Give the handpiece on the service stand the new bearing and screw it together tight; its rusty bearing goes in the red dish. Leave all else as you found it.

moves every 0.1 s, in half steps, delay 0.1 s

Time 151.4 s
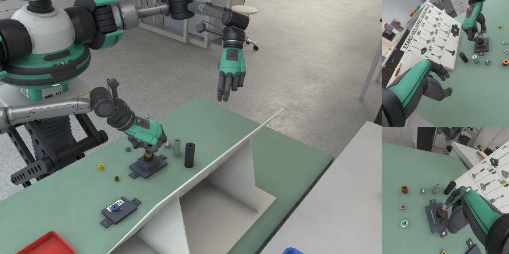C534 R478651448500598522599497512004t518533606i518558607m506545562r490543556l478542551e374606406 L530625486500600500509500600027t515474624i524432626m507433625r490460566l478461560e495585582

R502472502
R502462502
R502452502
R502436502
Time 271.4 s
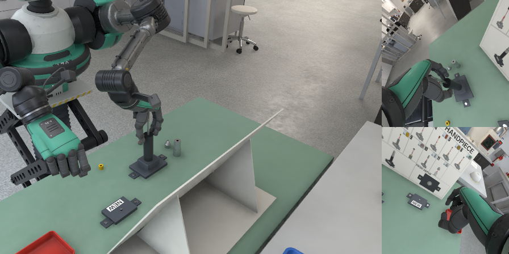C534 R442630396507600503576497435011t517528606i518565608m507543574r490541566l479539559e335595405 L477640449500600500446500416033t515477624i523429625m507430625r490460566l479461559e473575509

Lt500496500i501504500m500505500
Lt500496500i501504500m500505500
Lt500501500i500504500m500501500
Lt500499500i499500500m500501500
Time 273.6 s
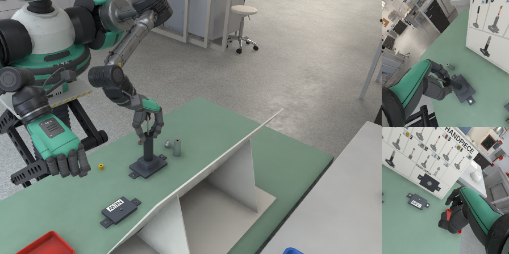C534 R442630396507600503576497435011t517528606i518565608m507543574r490541566l479539559e335595405 L476640449499600501423500437019t520470624i523435625m505438625r490458556l478458551e474570512

L504498500498486498500t497488497i499506499m500506498
L504498500498486498500t500501500i500499500m500499500r500501500
L502498500500490500500r500501500
L502496500500492500500t501501500i500498500m500498500
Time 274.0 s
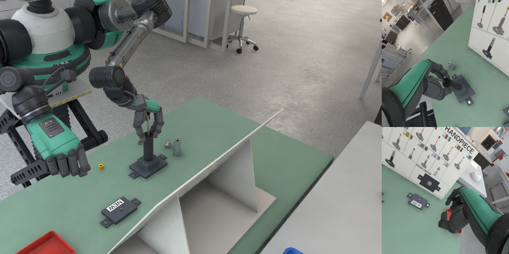C534 R442630396507600503576497435011t517528606i518565608m507543574r490541566l479539559e335595405 L477640449500600500428500430022t519473624i524434625m505437625r490458556l478458551e474571511

L502490500t501501500i500497500m500498500
L500472500500522500500t500504499i500495500m500495499r500500501l500501501
L498454500500552500500t498508499i500493500m501492500r500501502l500500503
L498446502500566500500t497506500i500496500r500501506l500501504e512452545
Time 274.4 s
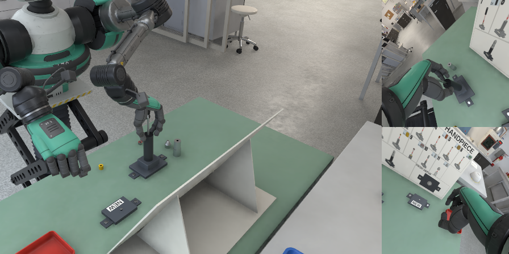C534 R442630396507600503576497435011t517528606i518565608m507543574r490541566l479539559e335595405 L477637448500600500426500433027t519475624i524431625m505434625r490458556l478458551e474570512

L498446502500568500500t497503500r500501505l501502506e512454549
L500448502500568500500e515460555
L500448500500568500500t499499500r500500502l500500502
L500448500500568500500r500500502l500500502
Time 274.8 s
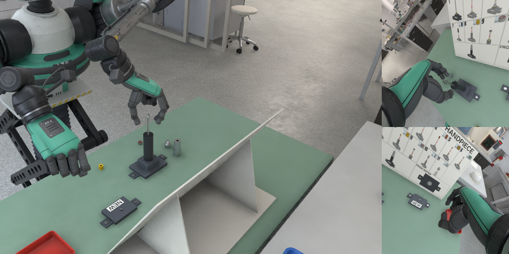C534 R442630396507600503576497435011t517528606i518565608m507543574r490541566l479539559e335595405 L477626449500600500403500477038t516480624i524427625m506427625r491460562l478460557e477560522

L500450502500564498500
L500468502498540498500r500500502l501501502
Lt499500500r500500502
hold
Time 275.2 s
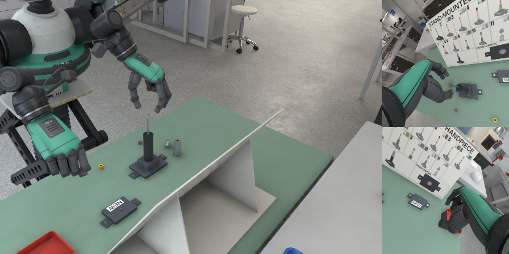C534 R442630396507600503576497435011t517528606i518565608m507543574r490541566l479539559e335595405 L477616449501600499402501519038t516480624i524427625m506427625r491460564l478461559e482557534

hold
hold
hold
L498500502
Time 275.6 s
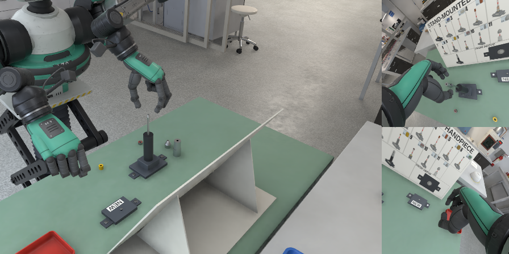C534 R442630396507600503576497435011t517528606i518565608m507543574r490541566l479539559e335595405 L477616449500600499402501519038t515480624i524427625m506427625r491460566l479461560e482557534

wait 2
L500500500
hold
R500500502i500499500 L502500502500502500500
R500508514t500501500 L507500505500506500500
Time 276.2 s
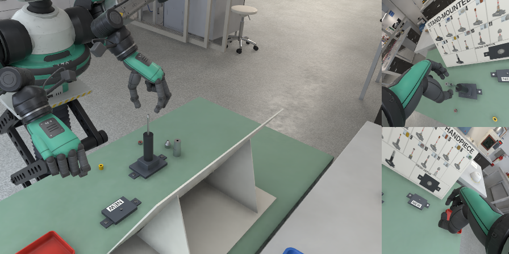C534 R442630396507600503576497435011t517528606i518565608m507543574r490541566l479539559e335595405 L477616449500600499402500519038t515480624i524427625m506427625r491460566l479461560e482557534

R500518532 L514502512500512500500
R501534558 L529504521500522500500e520504544
R502548580 L540506529500532500500e526510561
R503554592 L545506535500536500500e529516571
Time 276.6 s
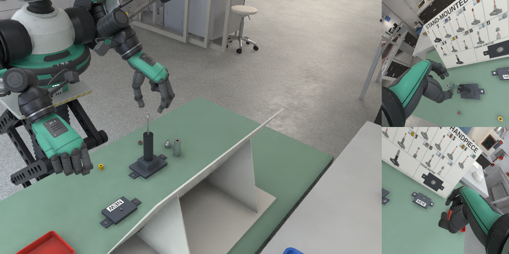C534 R442634402507600503576497435010t517529606i518565608m507543574r490541566l479539559e336596405 L480617451500600500404500528038t515480624i524427625m506427625r491460566l479461560e484558539

R502558597 L545506535500536500500
R502558597 L545504535500536500500
R500560595 L545508535500538500500
R501556593 L546508533498538500500
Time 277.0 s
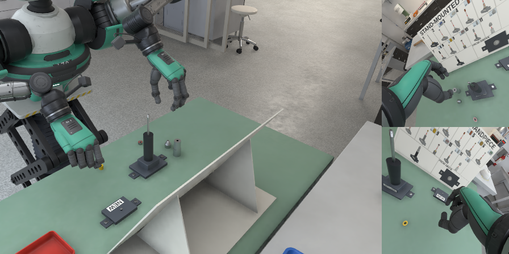C534 R443646423508600503576496435010t517529606i518565608m507543574r490541566l479539559e342600404 L490618458500600500415500553038t515480624i524427625m506427625r491460566l479461560e491563554

R503552586 L546508533498536500500
R502540566 L547506535500536500500
R499526544 L544506533500538500500e503530556
R499512522 L544504533500538498500e498524553
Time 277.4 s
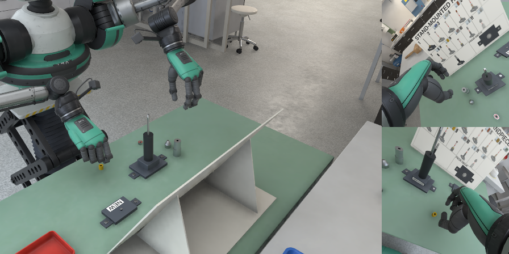C534 R444657440508600503576496435010t517529606i518565608m507543574r490541566l479539559e353606403 L500620465500600500433500574038t515480624i524427625m506427625r491460566l479461560e494571569

L544506533500536498500
L545506535500536498500
L547508535500538500500
L547508535500538500500
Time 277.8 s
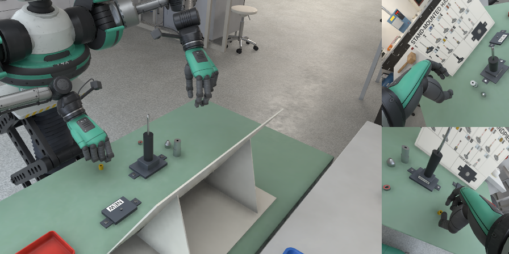C534 R444659443508600503576497435010t517529606i518565608m507543574r490541566l479539559e355607403 L509622472500600500456500590038t515480624i524427625m506427625r491460566l479461560e494576579

L546506533500536498500
L546506533500536498500
L546506533500538500500
L544508533500538500500
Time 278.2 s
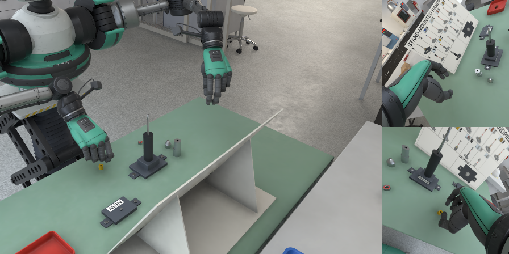C534 R444659443507600504576497435010t517529606i518565608m507543574r490541566l479539559e355607403 L521624480500600500485500599038t515480624i524427625m506427625r491460566l479461560e494583584

L542506531500534498500e501508494
R500500500 L531504524500526498500e501502496
L520502516500518498500
L509502507
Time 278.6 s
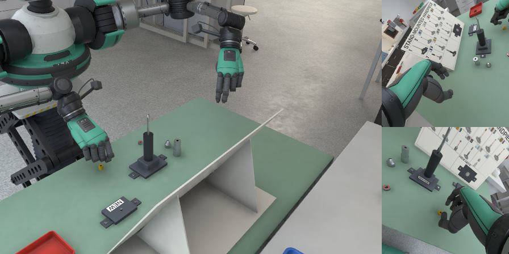C534 R444658443507600503576497435010t517529606i518565608m507543574r490541566l479539559e355607404 L528625485500600500506500600038t515480624i524427625m506427625r491460566l479461560e495584583

L502500502500502500500
hold
hold
R500512500
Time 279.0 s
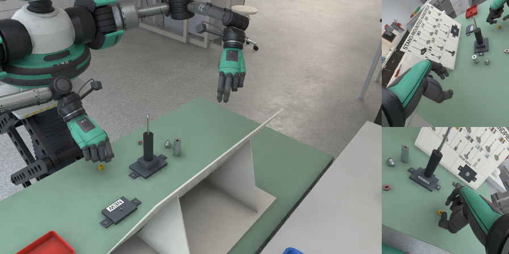C534 R444659443507600504576497435010t517529606i518565608m507543574r490541566l479539559e355607404 L529625486500600499510501599038t515480624i524427625m506427625r491460566l479461560e495585583

R500524500
R498536498
R500538498t500502500i500497500
R500532498t500504500i500495500
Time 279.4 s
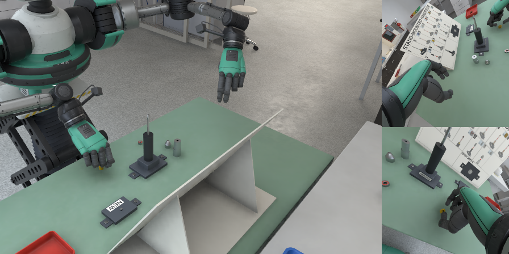C534 R444665443507600504576497435009t517530606i518564608m507543574r490541566l479539559e355610404 L529625486500600499510501599038t515480624i524427625m506427625r491460566l479461560e495585583

R498524500t500504500i501495500
R498512500t500503500i501495500
Rt500502500i501495500
R500500500t500502500i500495500
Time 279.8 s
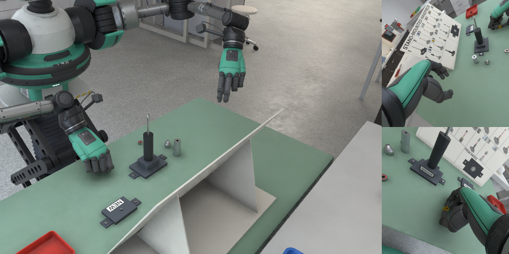C534 R444669443507600504576497435002t517533607i519558608m507543574r490541566l479539559e355611404 L529625486500600499510501599038t515480624i524427625m506427625r491460566l479461560e495585583

Rt500499499i500499499
Rt500501498i500498498m500500497r500500498l500500498
Rr500500497
Rt501504499i501497499m500500497l501500497
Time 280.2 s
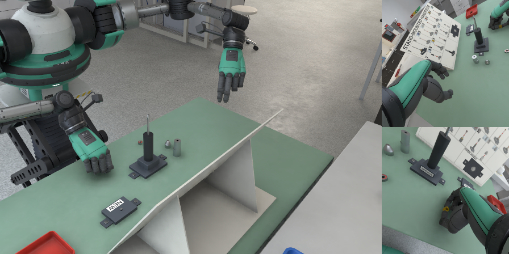C534 R444669443507600504576497435002t517533606i518557608m507543572r490541564l479540558e355611404 L529625486500600499510501599038t515480624i524427625m506427625r491460566l479461560e495585583

Rm500500497r500500497
Rm500500497r499500497l500500498
Rm500500497l500500498
Rt500502499i500496498r500501498l500501498
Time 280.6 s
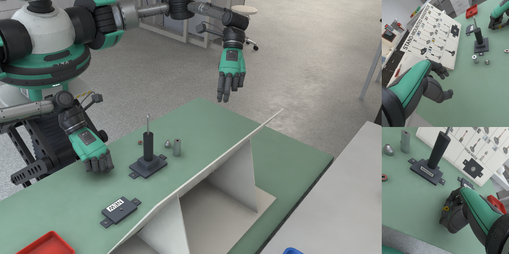C534 R444669443507600504576497435001t518534606i519557608m507543568r490540560l479540555e355611404 L529625486500600499510501599038t515480624i524427625m506427625r491460566l479461560e495585583

hold
R500496500
R500484500
R504468501
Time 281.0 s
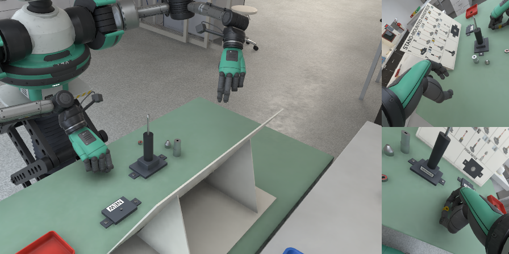C534 R444667443507600504576497435001t518534606i518557608m507543567r490541559l479541554e355611404 L529625486500600499510501599038t515480624i524427625m506427625r491460566l479461560e495585583

R512440502e516470496
R523416505
R531404506
R535402506
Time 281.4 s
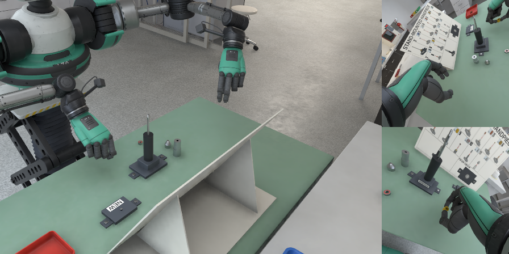C534 R447654443508600504576496435001t518534606i518557608m507543567r490541559l479541554e358606403 L529625486500600499510501599038t515480624i524427625m506427625r491460566l479461560e495585583

R537400505
R539402505
R541404507
R547408508
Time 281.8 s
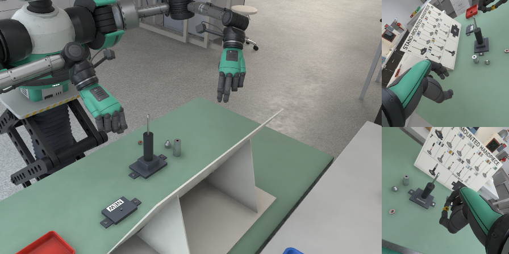C534 R456633444507600504576497435001t518534606i518557608m507543567r490541559l479541554e366597404 L529625486500600499510501599038t515480624i524427625m506427625r491460566l479461560e495585583

R564426510
R578448512
R578476514
R568498512 L500500500
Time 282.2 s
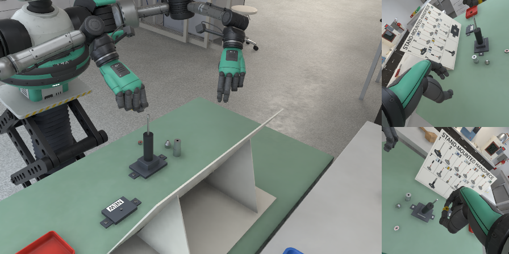C534 R472619447507600504576498435001t518534606i518557608m507543567r490541559l479541554e384589409 L530625486500600499510501599038t515480624i524427625m506427625r491460566l479461560e495585583

R541514507498500498500
R514520502
R500516500
hold
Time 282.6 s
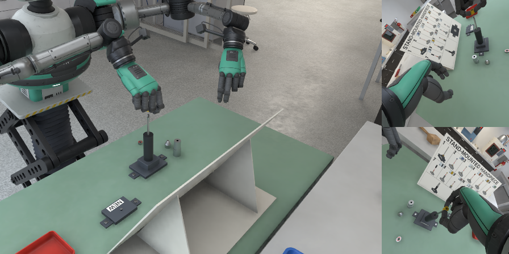C534 R477622448507600503576497435001t518534606i518557608m507543567r490541559l479541554e388590411 L529625486500600499510501599038t515480624i524427625m506427625r491460566l479461560e495585583

hold
hold
R500504500
R498508498
R498512498
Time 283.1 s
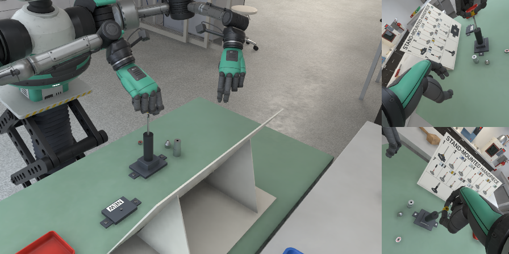C534 R477623448507600503576496435001t518534606i518557608m507543567r490541559l479541554e388591411 L529625486500600499510501599038t515480624i524427625m506427625r491460566l479461560e495585583

R500514500
R500516500
R500522500
R500534500
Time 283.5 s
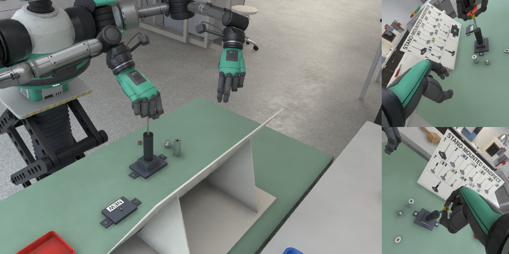C534 R477626447507600503576497435001t518534606i518557608m507543567r490541559l479541554e387592411 L529625486500600499510501599038t515480624i524427625m506427625r491460566l479461560e495585583

R500546500
R500550500
R500546502
R500534502
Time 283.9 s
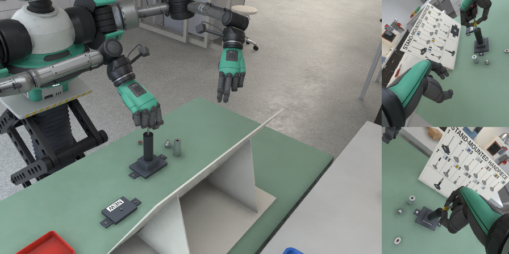C534 R477634447507600503576496435001t518534606i518557608m507543567r490541559l479541554e387596410 L529625486500600499510501599038t515480624i524427625m506427625r491460566l479461560e495585583

R500520500t499501499i500497498m500501499
R498510500t500501500i500499500m500500499
R500502500500498500500t500499500i500501500m500499500
Ri500501500m500499501
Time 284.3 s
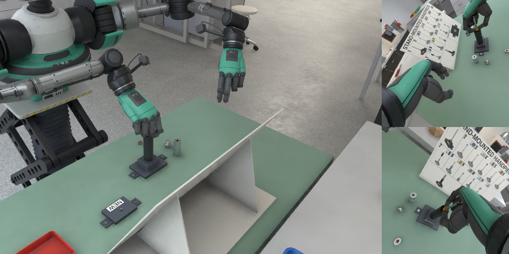C534 R477640447507600503576496435002t518534606i518557608m507544566r490541559l479541554e386598410 L529625486500600499510501599038t515480624i524427625m506427625r491460566l479461560e495585583

Rt501498500i500502500
Rt501497500i500502499
Rt500495500i499506499m500500501r500500501l500500501
Rt499497500m500500504r500500502l500499502
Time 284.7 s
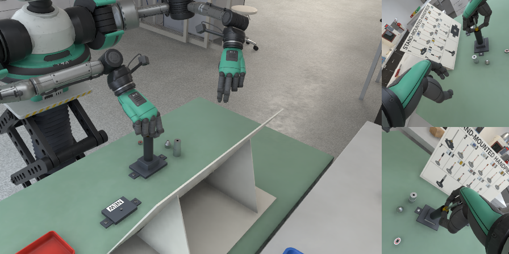C534 R477640447507600503577496436005t518532606i518560608m507543567r490541559l479541554e386598410 L529625486500600499510501599038t515480624i524427625m506427625r491460566l479461560e495585583

Rt499499500m500501505r499500503l500498503
R498498500m500501505r499500503l501498503
R496488497r500500502
R491474489i500501500r500500502l500500502
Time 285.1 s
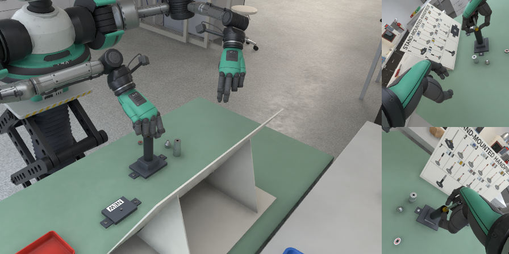C534 R477639447507600503577496436011t517529606i518565608m507544573r490541563l479538557e386598410 L529625486500600499510501599038t515480624i524427625m506427625r491460566l479461560e495585583

R479460476t500499500r500500502
R470446467
R476426483r500500501l500500501
R487416512r500499501
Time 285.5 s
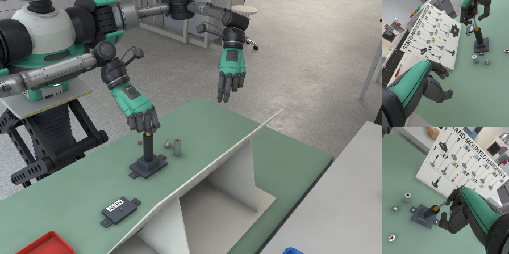C534 R472630442508600503576496436012t517528606i518566608m507544574r490541565l478539559e380593408 L529625486500600499510501599038t515480624i524427625m506427625r491460566l479461560e495585583

R492432551
R492466580
R490516584
R491556572
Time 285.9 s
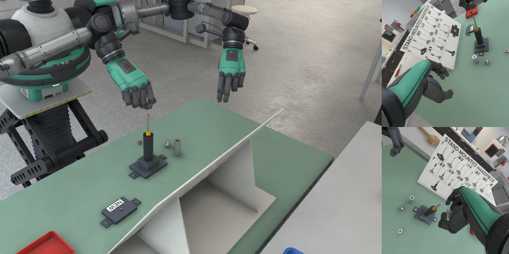C534 R471618452508600503577496436012t517528606i518566608m507544574r490540566l478539559e385588410 L529625486500600499510501599038t515480624i524427625m506427625r491460566l479461560e495585583

R491580558
R494588545
R493594541
R495594539500502500500
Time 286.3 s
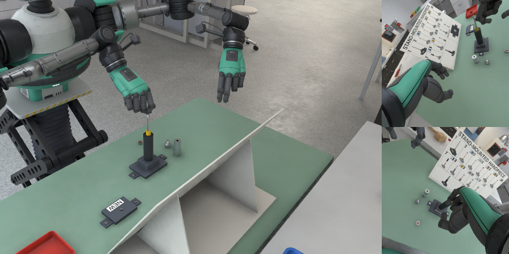C534 R469636466507600503577496436012t517528606i518566608m507544574r490540566l478539559e394596414 L529625486500600499510501599038t515480624i524427625m506427625r491460566l479461560e495585583

R495590539
R494584535
R495564525
R496540517
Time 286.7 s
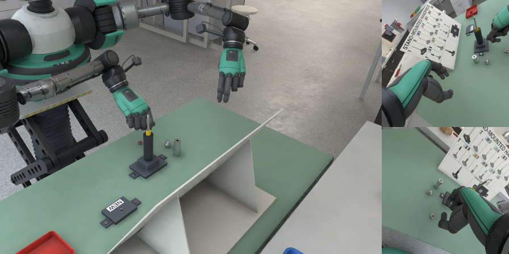C534 R469653473507600503576496435012t517528606i518566608m507544574r490540566l478539559e398602417 L529625486500600499510501599038t515480624i524427625m506427625r491460566l479461560e495585583

R499516508
hold
R500500500
hold
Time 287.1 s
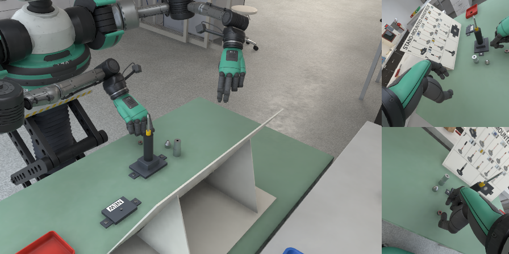C534 R468658475507600503576496435012t517528606i518566608m507544574r490540566l478539559e399604419 L529625486500600499510501599038t515480624i524427625m506427625r491460566l479461560e495585583

hold
hold
R500510498
R500524498
R500534498
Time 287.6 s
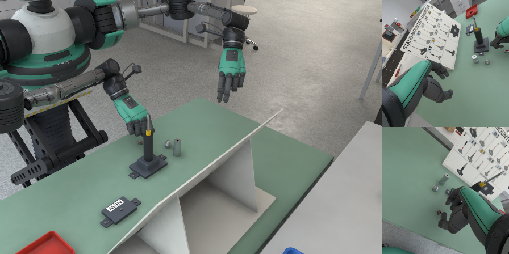C534 R468660475507600503576497435012t517528606i518566608m507544574r490540566l478539559e399606419 L529625486500600499510501599038t515480624i524427625m506427625r491460566l479461560e495585583

R500538500t500503500i500497500
R500532500t500505500i500495500
R498524500
R498512500i501495500
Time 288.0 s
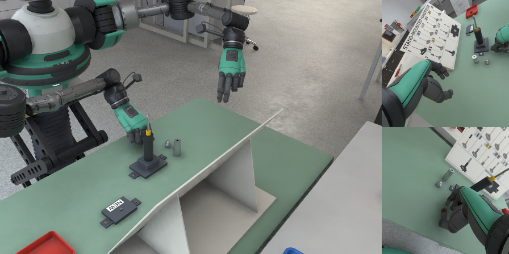C534 R469667475507600503576497435007t517531606i518562608m507544574r490540566l478539559e399608419 L529625486500600499510501599038t515480624i524427625m506427625r491460566l479461560e495585583

Rt500502500i501495500
Rt500501500i500498500
Rt500500499i500499499
Ri500499498m500500497r500500497l501501498
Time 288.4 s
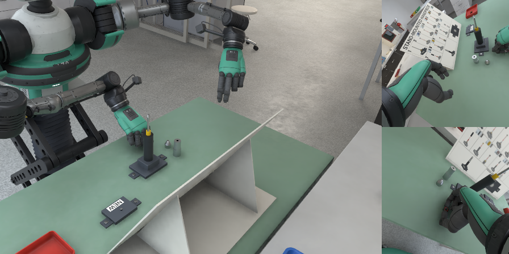C534 R468668475507600503576496435004t517533607i518559608m507544574r490540566l478539559e399609419 L529625486500600499510501599038t515480624i524427625m506427625r491460566l479461560e495585583

Rt501502499i501496499l501501497
Rt501503499m500500497r500500497
Rm500500497r500500497l500500498
Rt500503499m500500497l500500498
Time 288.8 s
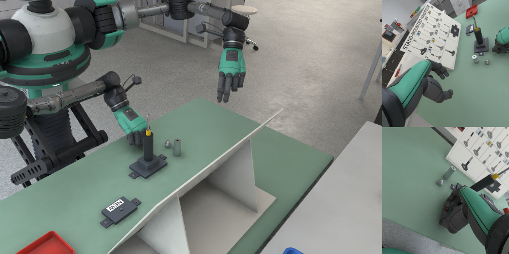C534 R468668475507600503576496435003t518533606i519558608m507544570r490540562l479539557e399609419 L529625486500600499510501599038t515480624i524427625m506427625r491460566l479461560e495585583

Rm500500497r500501498l500501498
Rt500502499i500497498r500501498
hold
R500498500
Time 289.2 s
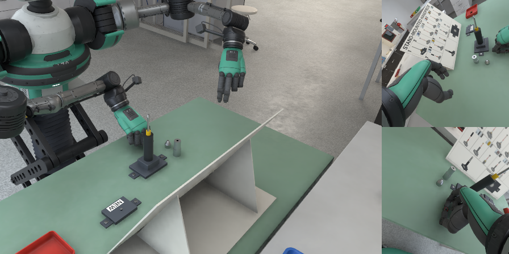C534 R468668475507600503576496435003t518533606i519559608m507544567r490541560l478540554e399609419 L529625486500600499510501599038t515480624i524427625m506427625r491460566l479461560e495585583

R500484500
R500466498
R503438494
R505414489
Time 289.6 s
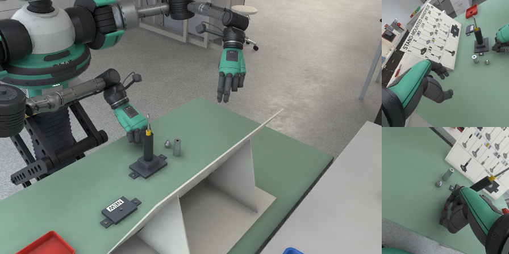C534 R468664475507600503576497435003t518533606i518559608m507544567r490541559l478540554e399605418 L529625486500600499510501599038t515480624i524427625m506427625r491460566l479461560e495585583

R504400487t500501499r500501500
R504396485
R504394485t500502499m500500501
R506394481i500498500r500500501
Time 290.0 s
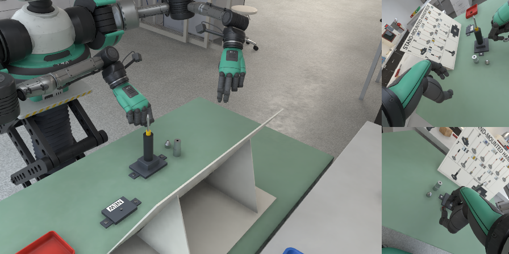C534 R469642472508600503576496435002t518534606i518557607m507544567r490542560l478540554e397595416 L529625486500600499510501599038t515480624i524427625m506427625r491460566l479461560e495585583

R511400472
R515408460i500498500e483470490
R522434437t500501500
R522466433t499504501i500496500m499500507r500499506l500499505
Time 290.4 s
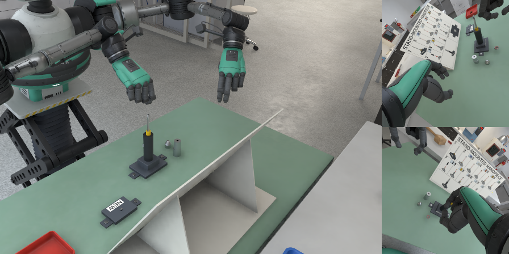C534 R472622464507600503576496435000t518535605i519555607m507544568r490542560l478540554e393588414 L529625486500600499510501599038t515480624i524427625m506427625r491460566l479461560e495585583

R513488460
Rt500503501i501497501
Rt500503500i500498500
R500498502500500500500t500504500
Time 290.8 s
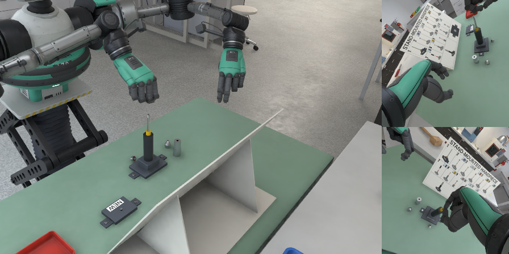C534 R474619457507600503576497435000t517539606i519552608m506543574r490540566l478539559e391588413 L529625486500600499510501599038t515480624i524427625m506427625r491460566l479461560e495585583

Rt500500499
Rt501501498i501497498m500500498r500500498l501500499
R492502499500504500500t501500499i501498499
R482502498500508500500t500496500i499505500m500500499r500500499
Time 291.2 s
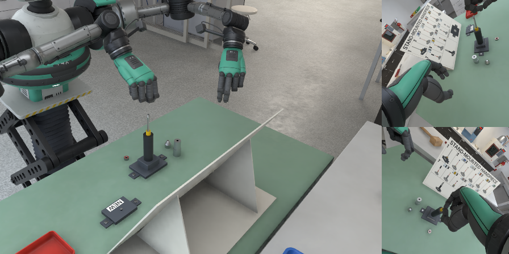C534 R474619457507600503576497435000t517539606i519552608m506544574r490541566l478539559e391588413 L529625486500600499510501599038t515480624i524427625m506427625r491460566l479461560e495585583

R469510496500516500500t500491501i498512500m500500501r500500501l500500501
R459524493500528500500t500490501i498513500m500500502
R459540493498534500500e498502498
R469552496498536500500e504488503
